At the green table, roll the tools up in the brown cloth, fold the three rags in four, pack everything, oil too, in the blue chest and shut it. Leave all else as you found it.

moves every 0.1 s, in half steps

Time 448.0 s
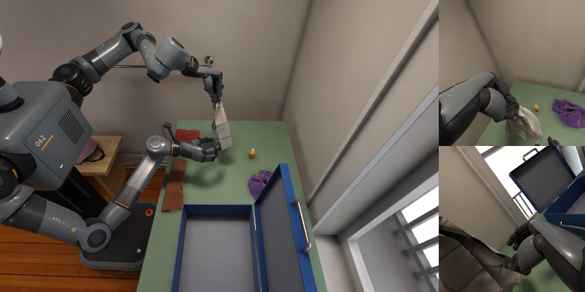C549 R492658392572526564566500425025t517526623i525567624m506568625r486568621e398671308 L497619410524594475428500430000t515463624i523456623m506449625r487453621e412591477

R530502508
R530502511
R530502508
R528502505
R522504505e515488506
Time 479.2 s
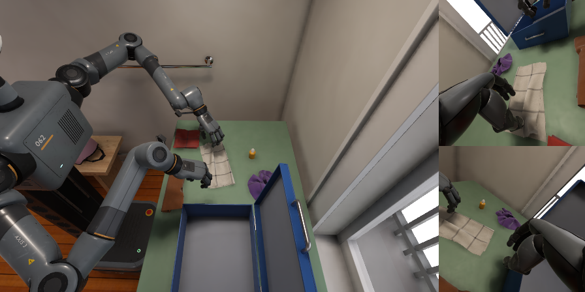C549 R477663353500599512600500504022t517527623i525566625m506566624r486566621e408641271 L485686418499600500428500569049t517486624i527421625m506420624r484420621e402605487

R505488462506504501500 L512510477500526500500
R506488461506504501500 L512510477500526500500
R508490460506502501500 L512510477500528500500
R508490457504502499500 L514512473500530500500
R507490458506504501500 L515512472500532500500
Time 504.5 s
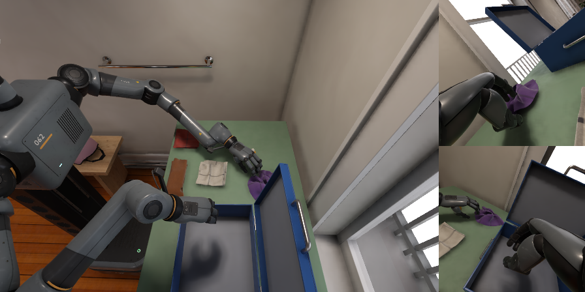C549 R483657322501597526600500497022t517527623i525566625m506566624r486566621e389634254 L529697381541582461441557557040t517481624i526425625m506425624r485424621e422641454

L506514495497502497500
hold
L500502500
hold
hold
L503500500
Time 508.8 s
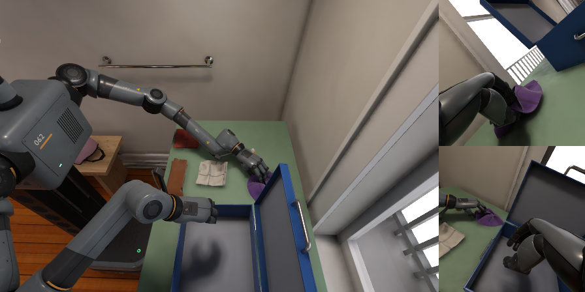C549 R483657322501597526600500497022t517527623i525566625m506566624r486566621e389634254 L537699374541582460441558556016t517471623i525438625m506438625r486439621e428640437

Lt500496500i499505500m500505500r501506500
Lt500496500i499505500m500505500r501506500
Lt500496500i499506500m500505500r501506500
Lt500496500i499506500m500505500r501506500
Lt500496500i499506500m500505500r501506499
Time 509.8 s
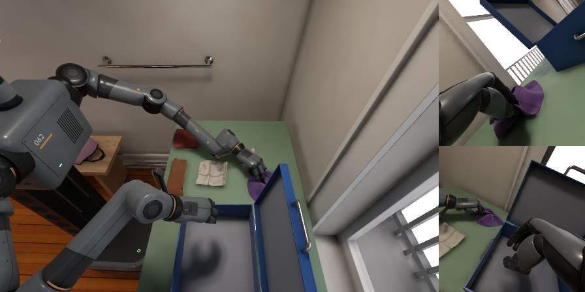C549 R483657322501597526600500497022t517527623i525566625m506566624r486566621e389634254 L537699374541582460441558556000t516462625i524448625m506452625r487452621e428640437

Lt502487496i499509497m500504498
Lt502481493i499513495m500505497
Lt503480493i499514495
hold
L498500501
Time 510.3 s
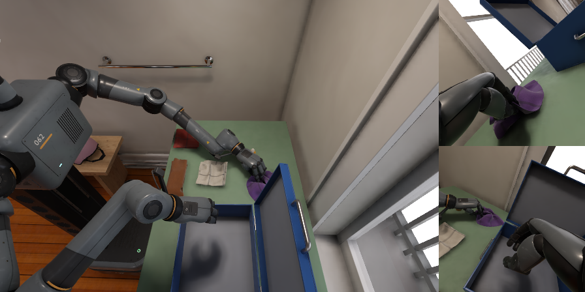C549 R483657322501597526600500497022t517527623i525566625m506566624r486566621e389634254 L537699374541582460441558556000t515461624i524449625m506454624r487452621e428640437

Lt503481493
L497500503
L495500504
L495500504
L495498504
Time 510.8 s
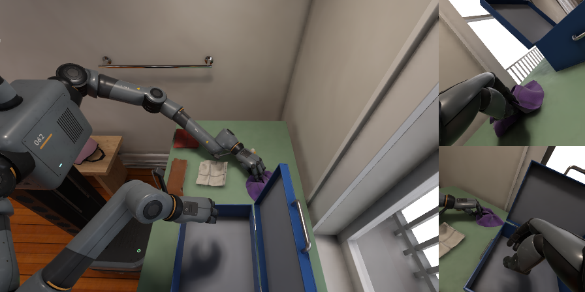C549 R483657322501597526600500497022t517527623i525566625m506566624r486566621e389634254 L536699375541582460441558556000t515461624i524449625m506454624r487452621e427641439

L495498504503500500500
L495498504
L495500504
L495500504
L495500504
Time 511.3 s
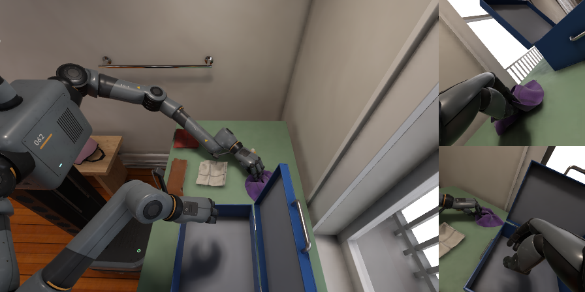C549 R483657322501597526600500497022t517527623i525566625m506566624r486566621e389634254 L535699376541582461441557557000t515461624i524449625m506454624r487452621e427641442

L495500504
hold
L498498501
hold
hold
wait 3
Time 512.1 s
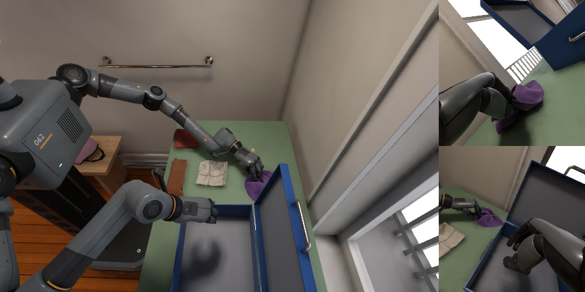C549 R483657322501597526600500497022t517527623i525566625m506566624r486566621e389634254 L534699376541582461441557557000t515461624i524449625m506454624r487452621e426641443

L498496501
L497492503
L494484505501498502500
L494478508504498505500
L492476509504498505500
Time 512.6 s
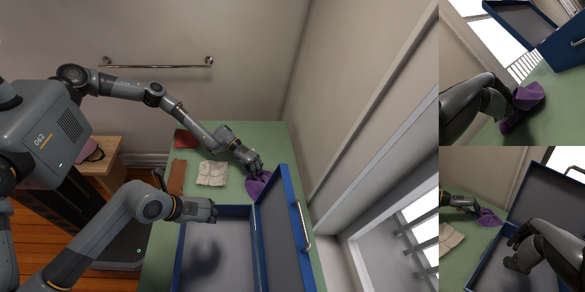C549 R483657322501597526600500497022t517527623i525566625m506566624r486566621e389634254 L533696378540584463439555557000t515461624i524449625m506454624r487452621e426639447

L492476509504496505500
L491476508504496505500
L491474508503498503500
L492474509503498503500
L492474509504498505500
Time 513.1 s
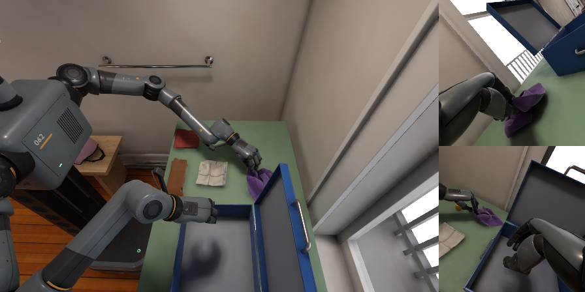C549 R483657322500597526600500497022t517527623i525566625m506566624r486566621e389634254 L531689380538586467436551557000t515461624i524449625m506454624r487452621e425636454

L491476508504498505500
L491478508504496505500
L495482507
L498486504
L498494501500500503500
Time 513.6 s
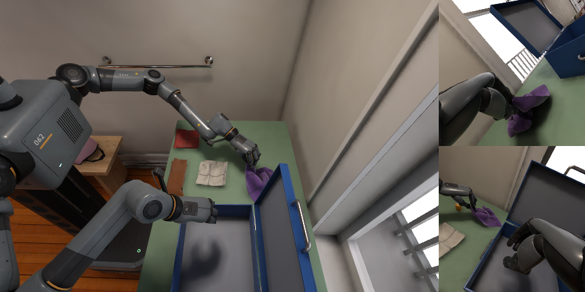C549 R483657322501597526600500497022t517527623i525566625m506566624r486566621e389634254 L530685382536588469433548557000t515461624i524449625m506454624r487452621e424631458

hold
hold
hold
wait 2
R498500501500502500500t500497500i500503500m500503500r500504500 L500496500
Rt500493500i501507500m500507500r499507500 L500494500502498499500
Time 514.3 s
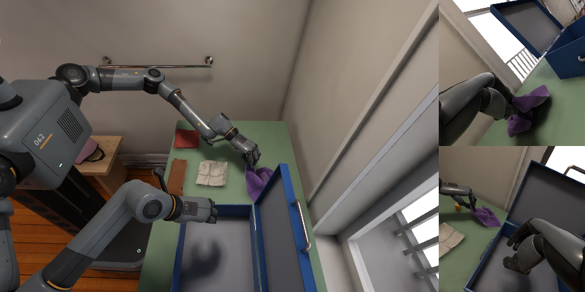C549 R483657322501597526600500497025t517526623i525568625m506568624r485568621e389635254 L530684382536588469433547557000t515461624i524449625m506454624r487452621e425630458

R498500507503502500500 L500488500503498500500
R498498510504502499500 L499486498503498503500
R496498511504504499500i500501500 L500478497503496503500
R495500512506506501500 L497476497503494503500
R494500515507506499500 L497468497503494503500
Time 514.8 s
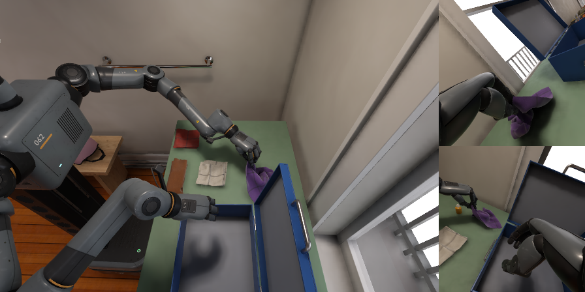C549 R482657325502595530600500493036t517521623i526573625m506573624r485573621e389636255 L529679382535590473429544555000t515461624i524449625m506454624r487452621e425627459

R494500518509506498500 L497464497504494505500
R492500522510508500500 L500458497504492505500
R492500525510508500500 L497454497505490506500
R490500526510508500500 L496452495505490506500
R490500526512510498500 L497450497505488506500
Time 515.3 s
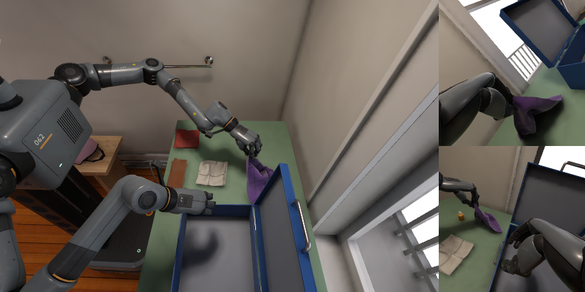C549 R480657331505592539599500486036t517521623i526573625m506573624r485573621e389640256 L529668381532592479423538551000t515461624i524449625m506454624r487452621e426620461

R489500525512510498500 L497450497504488507500
R489500525512510498500 L496448498504488507500
R489502525512510498500 L496450498504488507500
R489502525510508497500 L497450500504488507500e505460496
R488502526510508497500 L496448498504488507500e508458494
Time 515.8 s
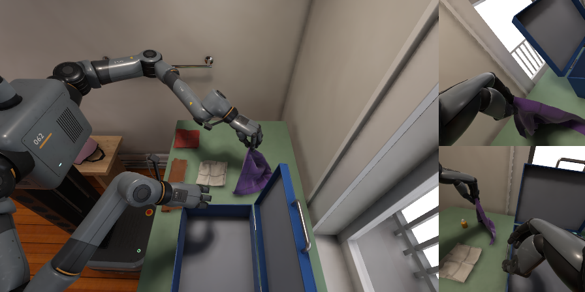C549 R478657338511587547597500477036t517521623i526573625m506573624r485573621e388645259 L528654381528595486415531543000t515461624i524450625m506454624r487452621e428611460

R488502526513508497500 L494448499504486507500
R486502524513510497500 L490448500503486510500
R488498523512510495500 L490442500500486510500
R486502524510508497500 L487444503500486510500
R486500524512508495500 L485446504499486508500
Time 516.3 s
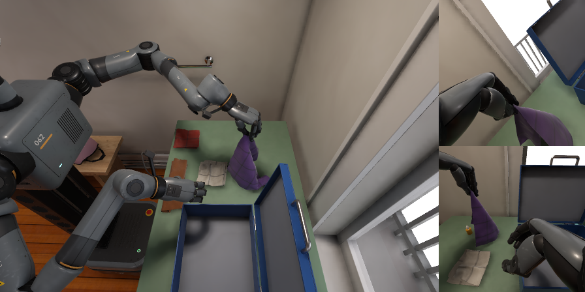C549 R474657345518581555595500469036t517521623i526573625m506573624r485573621e386651262 L525640381521597490408523531000t515461624i524450625m506454624r487452621e428602459

R488502523512508495500 L485446504499486508500
R486502524512508495500 L485450504498484510500
R486502524512510495500e492518512 L485452504498484510500e497468497
R485502523510510497500e490518513 L484456506496484508500
R487502521510508497500e490522516 L482462507496484508500
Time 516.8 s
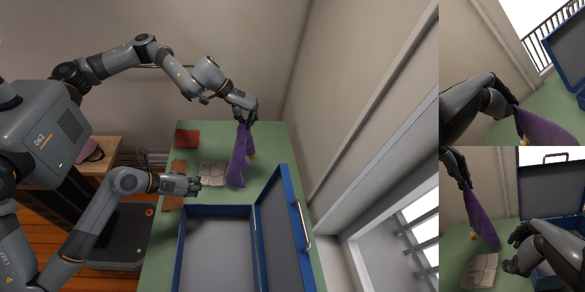C549 R471657351526574562592500461036t517521623i526573625m506573624r485573621e383657266 L521628383515598490403516517000t515461624i524450625m506454624r487452621e428594459

R488502523512508495500e490524519 L482468507496484508500
R489502525512510495500 L482472510495484507500
R488500523511510494500 L482476513495484507500
R488502523509510495500 L482476515497484505500
R489502525509510495500 L481476518497484505500
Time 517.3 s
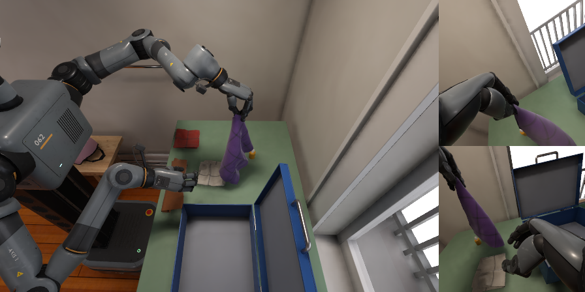C549 R468657358535566566588500453036t517521623i526573625m506573624r485573621e380664271 L516620386511599488401511501000t515461624i524450625m506454624r487452621e426591460

R491502523509510495500 L479478522495484507500
R491504523509510495500 L478480526495482507500
R491504523509510495500 L477482529494482505500
R491504523509510495500 L477482532493482504500
R492502522508510494500 L477484535493482504500
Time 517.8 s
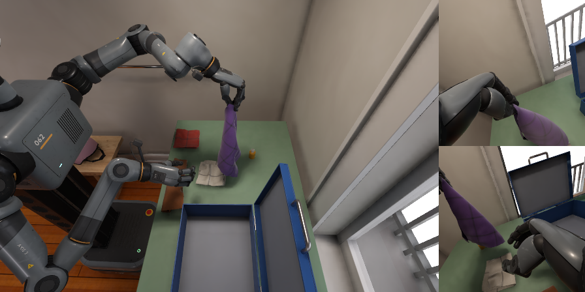C549 R466658364545559568583500445036t517521623i526573625m506573624r485573621e378670279 L510615394509598484401506484000t515461624i524450625m506454624r487452621e422588465

R491502523508510494500 L475486536494482505500
R492504522508510494500 L475488536494484505500
R493504519508512494500 L475490536493484504500
R493504519508510494500 L478492536494484502500
R494504518506508495500 L480494532496486501500e475490523
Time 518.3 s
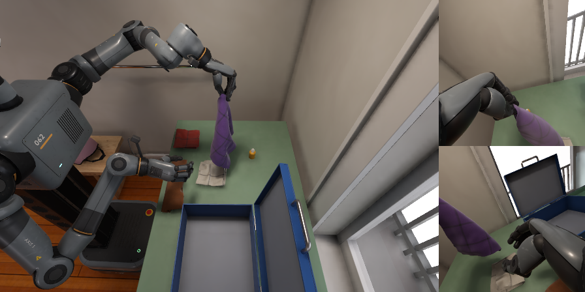C549 R465658369554551567578499437036t517520623i526573625m506573624r485573621e375674286 L504612403509597479405502469000t515461624i524450625m506454624r487452621e416587472

R494502515505508496500 L482496528496488501500
R496500511505506496500 L484498524496490501500
R498502510503504497500e502504509 L488500520496492501500
R498502510503504497500e504502507 L492498515498494501500
L493498511498496501500
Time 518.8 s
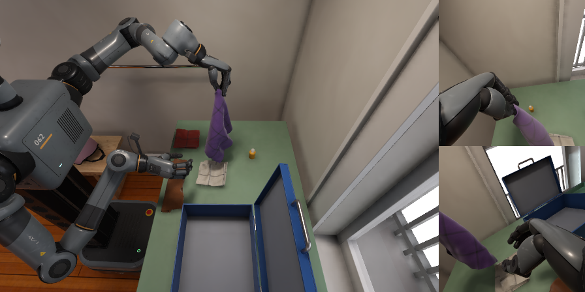C549 R464659372559547565574499433036t517520623i526573625m506573624r485573621e374676290 L501612409510597477408501462000t515461624i524450625m506454624r487452621e411586476

L495498507498496501500
R498500501 L497500503
hold
R500500500500502500500
hold
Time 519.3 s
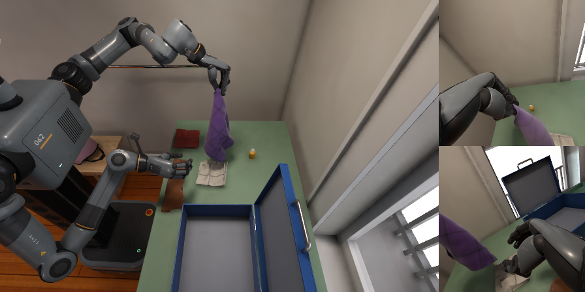C549 R464659372560547565574499433036t517520623i526573625m506573624r485573621e374676290 L500612409510597476408500460000t515461624i524450625m506454624r487452621e411586477

hold
hold
hold
hold
hold
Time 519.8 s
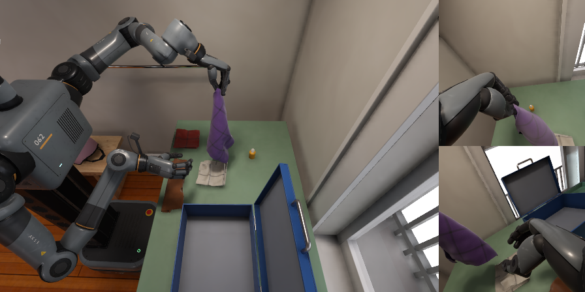C549 R464659372560547565574499433036t517520623i526573625m506573624r485573621e374676290 L500612409510597476408500461000t515461624i524450625m506454624r487452621e411586477

hold
hold
hold
hold
hold
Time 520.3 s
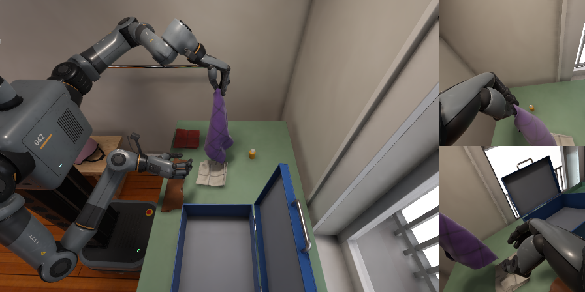C549 R464659372560547565574499433036t517520623i526573625m506573624r485573621e374676290 L500612409510597476408500461000t515461624i524450625m506454624r487452621e411586477

hold
hold
hold
hold
hold
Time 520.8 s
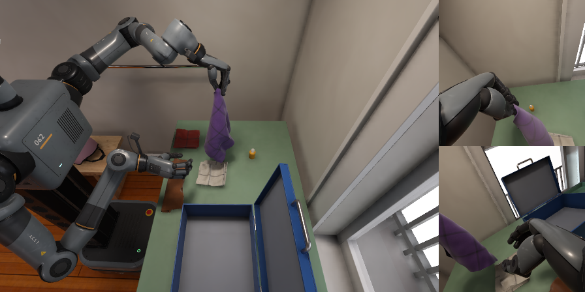C549 R464659372560547565574499433036t517520623i526573625m506573624r485573621e374676290 L500612409510597476408500461000t515461624i524450625m506454624r487452621e411586477

hold
hold
hold
hold
hold
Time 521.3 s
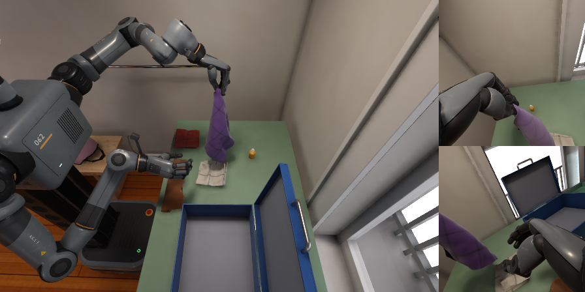C549 R464659372560547565574499433036t517521623i526573625m506573624r485573621e374676290 L500612409510597476408500461000t515461624i524450625m506454624r487452621e411586477

hold
hold
hold
hold
hold
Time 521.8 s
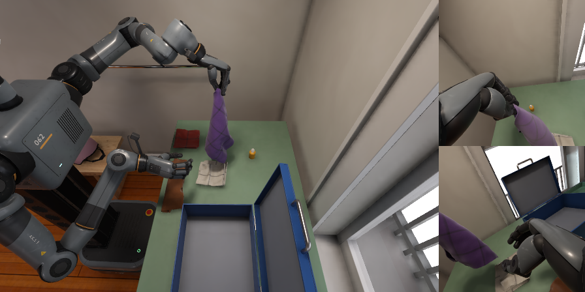C549 R464659372560547565574499433036t517520623i526573625m506573624r485573621e374676290 L500612409510597476408500461000t515461624i524450625m506454624r487452621e411586477

hold
hold
hold
hold
hold
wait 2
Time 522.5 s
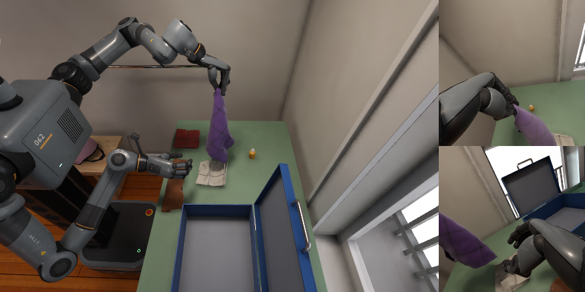C549 R464659372560547565574499433036t517520623i526573625m506573624r485573621e374676290 L500612409510597476408500461000t515461624i524450625m506454624r487452621e411586477

hold
hold
hold
hold
hold
hold
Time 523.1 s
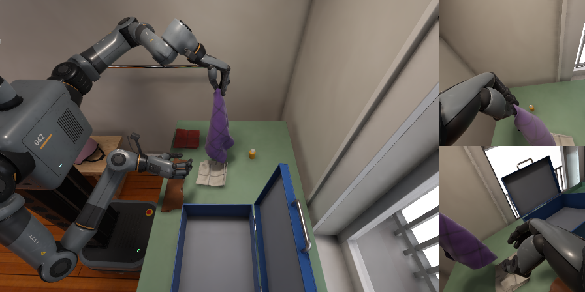C549 R464659372560547565574499433036t517520623i526573625m506573624r485573621e374676290 L500612409510597476408500461000t515461624i524450625m506454624r487452621e411586477

hold
hold
hold
hold
hold
hold
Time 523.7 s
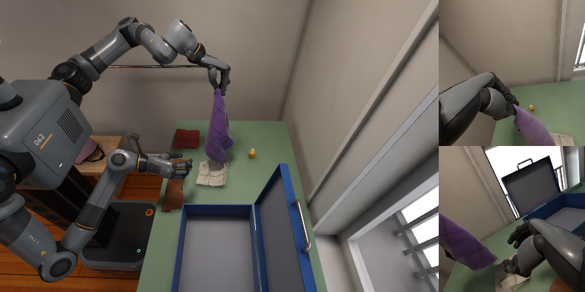C549 R464659372560547565574499433036t517520623i526573625m506573624r485573621e374676290 L500612409510597476408500461000t515461624i524450625m506454624r487452621e411586477

hold
hold
hold
hold
hold
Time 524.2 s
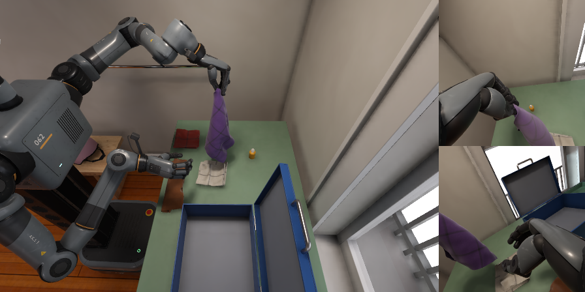C549 R464659372560547565574499433036t517520623i526573625m506573624r485573621e374676290 L500612409510597476408500461000t515461624i524450625m506454624r487452621e411586477

hold
hold
hold
hold
hold
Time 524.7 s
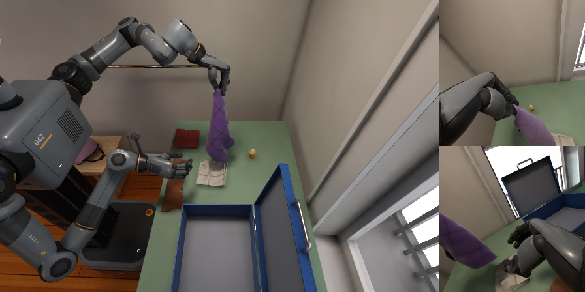C549 R464659372560547565574499433036t517521623i526573625m506573624r485573621e374676290 L500612409510597476408500461000t515461624i524450625m506454624r487452621e411586477

hold
hold
hold
hold
hold
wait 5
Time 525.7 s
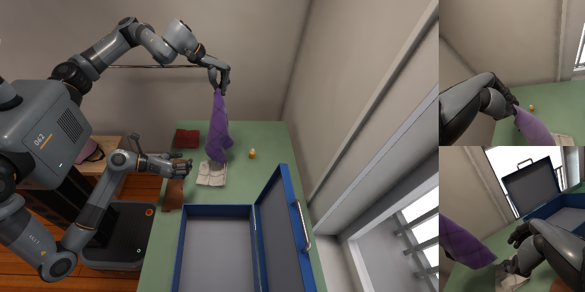C549 R464659372560547565574499433036t517520623i526573625m506573624r485573621e374676290 L500612409510597476408500461000t515461624i524450625m506454624r487452621e411586477

hold
hold
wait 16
L500500500502500499500
L498500501503500500500
L498498501507502502500
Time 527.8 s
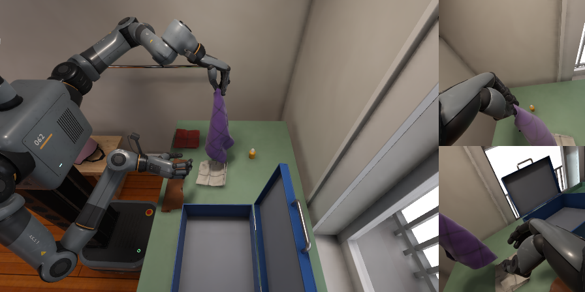C549 R464659372560547565574499433036t517520623i526573625m506573624r485573621e374676290 L500612409510597477408500461000t515461624i524450625m506454624r487452621e411586477

L500498503511502504500
L500498503514502507500
L498498504518502509500
L498498504520502509500
L498498504523504509500
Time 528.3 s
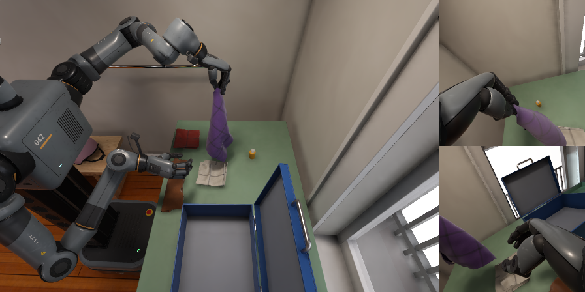C549 R464659372560547565574499433036t517520623i526573625m506573624r485573621e374676290 L500612411504600491407500463000t515461624i524450625m506454624r487452621e414584473

L499498506523504509500
L498498507523504509500
L497500505525502508500
L498498504525502508500
L498498504523504509500
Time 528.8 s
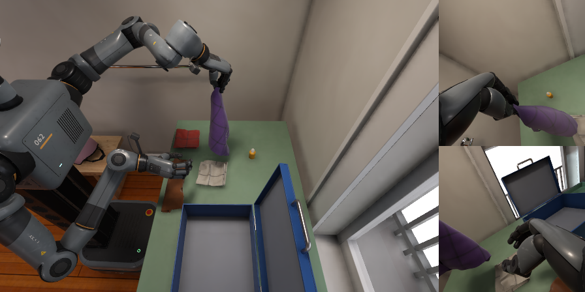C549 R464659372560547565574499433036t517520623i526573625m506573624r485573621e374676290 L499611413496599513406501466000t515461624i524450625m506454624r487452621e419582467

L498500504523504509500
L498500507525504508500
L497500505525504508500e509486480
L497500505524504506500
L498500504524504506500
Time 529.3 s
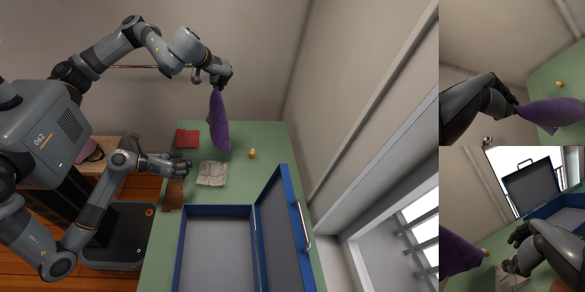C549 R464659372560547565574499433036t517520623i526573625m506573624r485573621e374676290 L498611416489593535405501470000t515461624i524450625m506454624r487452621e422580462

L499500506525502508500
L499500506525502508500m500504498
L497502505525504508500e505486481
L495502504524504506500e499474480
L497498505524504506500e496470480
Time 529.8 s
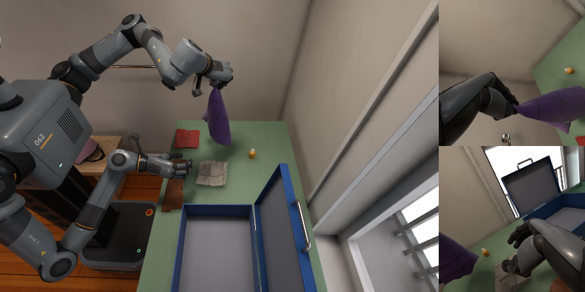C549 R464659372560547565574500433036t517520623i526573625m506573624r485573621e374676290 L498611418485582556404501473000t515461624i524450625m506453624r487452621e424577456

L497500505524504506500e498470476
L497502505524504506500e498472476
L498502507524502506500e498474476
L497502505522502505500e497474474
L497500505521504506500e496476477
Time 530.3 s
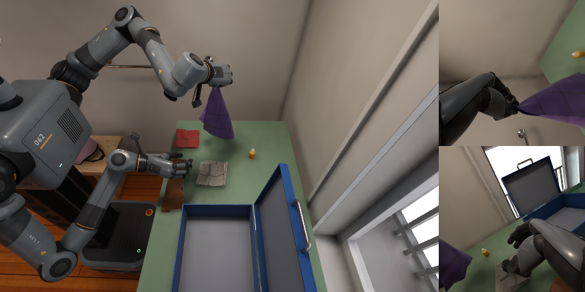C549 R464659372560547565574499433036t517520623i526573625m506573624r485573621e374676290 L497611420482567572403501476000t515461624i524450625m506453624r487452621e423569450

L497500503517504504500e496480480
L500500503513502503500
L500502503507500502500e497488487
L500502503504500502500e497486490
L498500501503500500500e498490494
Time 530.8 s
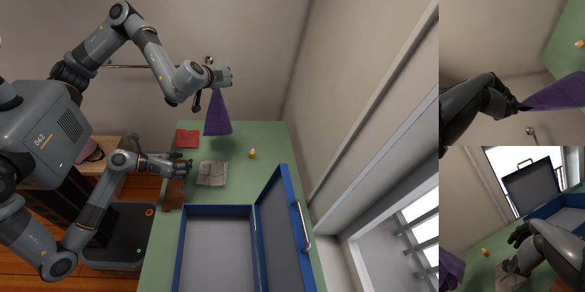C549 R464659372560547565574500433036t517520623i526573625m506573624r485573621e374676290 L497611421482558579403500477000t515461624i524450625m506453624r487452621e422565446

hold
hold
hold
hold
hold
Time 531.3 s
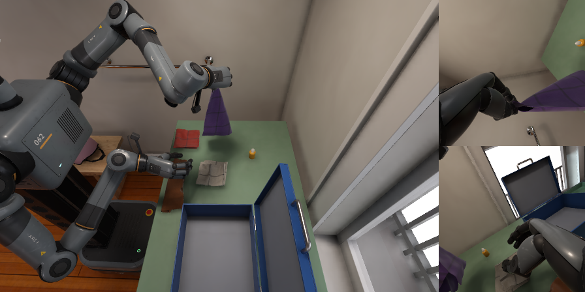C549 R464659372560547565574500433036t517520623i526573625m506573624r485573621e374676290 L496611421482558580403500477000t515461624i524450625m506453624r487452621e422565445

hold
hold
hold
hold
hold
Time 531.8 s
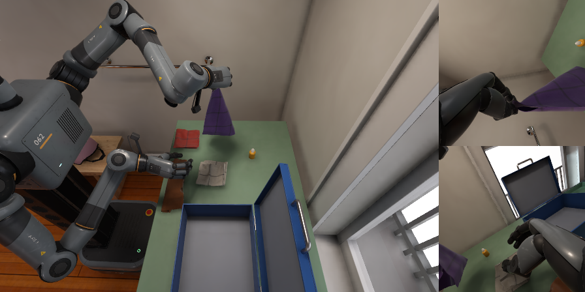C549 R464659372560547565574499433036t517520623i526573625m506573624r485573621e374676290 L496611421482558580403500477000t515461624i524450625m506453624r487452621e422565445

hold
hold
hold
hold
hold
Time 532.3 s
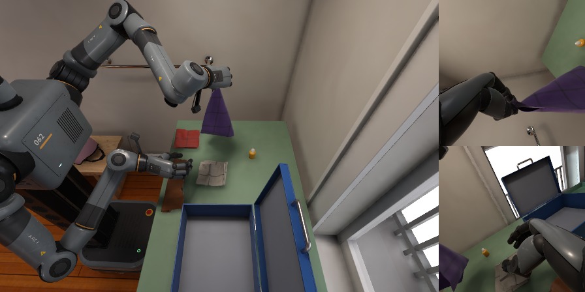C549 R464659372560547565574499433036t517520623i526573625m506573624r485573621e374676290 L496611421482558580403500477000t515461624i524450625m506453624r487452621e422565445

hold
hold
hold
hold
hold
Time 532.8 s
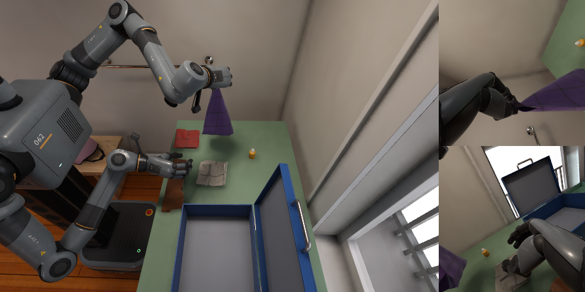C549 R464659372560547565574499433036t517520623i526573625m506573624r485573621e374676290 L496611421482558580403500477000t515461624i524450625m506453624r487452621e422565445

hold
hold
hold
hold
hold
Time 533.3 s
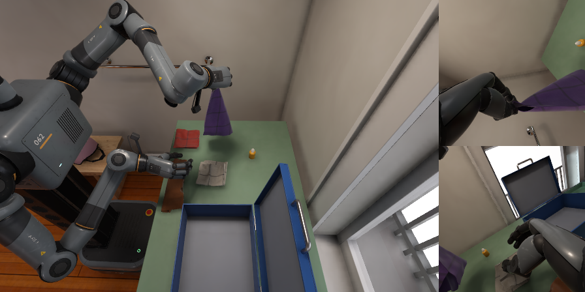C549 R464659372560547565574499433036t517520623i526573625m506573624r485573621e374676290 L496611421482558580403500477000t515461624i524450625m506453624r487452621e422565445

hold
hold
hold
hold
hold
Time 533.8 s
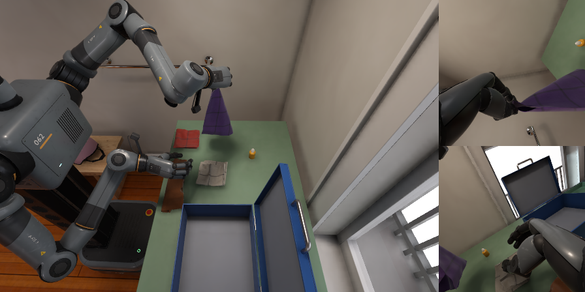C549 R464659372560547565574499433036t517520623i526573625m506573624r485573621e374676290 L496611421482558580403500477000t515461624i524450625m506453624r487452621e422565445

hold
hold
hold
hold
hold
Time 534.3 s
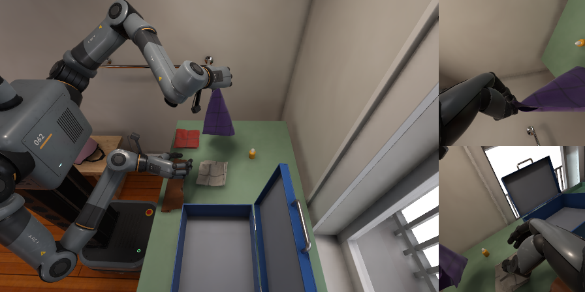C549 R464659372560547565574499433036t517520623i526573625m506573624r485573621e374676290 L496611421482558580403500477000t515461624i524450625m506453624r487452621e422565445

hold
hold
hold
hold
hold
